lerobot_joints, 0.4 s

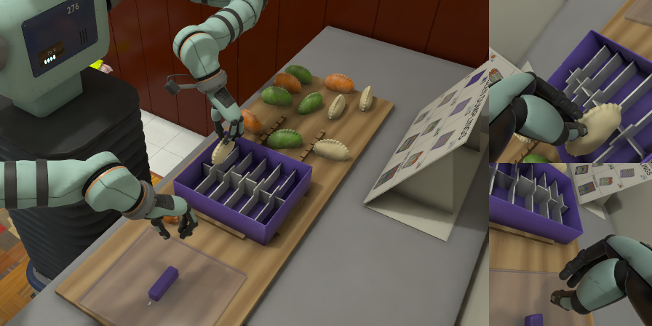R joints 77 70 -78 105 100 -44 11, 518 -181 127, 0 0 -100, 62 78 0, 15, tips 13 26 105, 18 53 106, 3 53 105. L joints 76 47 -66 119 86 -109 119, 459 74 147, -12 0 -99, -99 3 12, 1, tips 13 -32 105, 18 -46 106, 3 -45 105. Torso joints 246. Base. Camera 928 -603 842, -38 62 -68, 85 53 1
{"right_j1.pos": 76.9, "right_j2.pos": 70.2, "right_j3.pos": -78.5, "right_j4.pos": 104.6, "right_j5.pos": 100.0, "right_j6.pos": -44.3, "right_j7.pos": 11.1, "right_grip.pos": 18, "right_thumb_x.pos": 12.7, "right_thumb_y.pos": 25.6, "right_thumb_z.pos": 104.7, "right_index_x.pos": 17.6, "right_index_y.pos": 52.8, "right_index_z.pos": 105.5, "right_middle_x.pos": 3.2, "right_middle_y.pos": 52.8, "right_middle_z.pos": 105.4, "left_j1.pos": 75.6, "left_j2.pos": 46.6, "left_j3.pos": -66.1, "left_j4.pos": 118.7, "left_j5.pos": 85.6, "left_j6.pos": -109.0, "left_j7.pos": 118.7, "left_grip.pos": 2, "left_thumb_x.pos": 12.7, "left_thumb_y.pos": -31.6, "left_thumb_z.pos": 104.6, "left_index_x.pos": 18.1, "left_index_y.pos": -45.7, "left_index_z.pos": 105.7, "left_middle_x.pos": 3.5, "left_middle_y.pos": -45.4, "left_middle_z.pos": 105.4, "t1.pos": 245.5, "forward.pos": 0.0, "left.pos": 0.0, "turn_left.pos": 0.0}

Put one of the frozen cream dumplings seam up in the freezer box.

{"right_j1.pos": 76.9, "right_j2.pos": 70.2, "right_j3.pos": -78.5, "right_j4.pos": 104.6, "right_j5.pos": 99.9, "right_j6.pos": -44.3, "right_j7.pos": 11.2, "right_grip.pos": 18, "right_thumb_x.pos": 13.0, "right_thumb_y.pos": 25.6, "right_thumb_z.pos": 104.4, "right_index_x.pos": 17.6, "right_index_y.pos": 52.8, "right_index_z.pos": 105.5, "right_middle_x.pos": 3.3, "right_middle_y.pos": 52.4, "right_middle_z.pos": 105.3, "left_j1.pos": 81.5, "left_j2.pos": 36.0, "left_j3.pos": -71.7, "left_j4.pos": 116.8, "left_j5.pos": 89.6, "left_j6.pos": -115.0, "left_j7.pos": 132.6, "left_grip.pos": 0, "left_thumb_x.pos": 13.5, "left_thumb_y.pos": -35.8, "left_thumb_z.pos": 103.0, "left_index_x.pos": 17.8, "left_index_y.pos": -43.3, "left_index_z.pos": 104.9, "left_middle_x.pos": 3.7, "left_middle_y.pos": -43.9, "left_middle_z.pos": 104.5, "t1.pos": 245.5, "forward.pos": 0.1, "left.pos": -0.1, "turn_left.pos": 0.0}
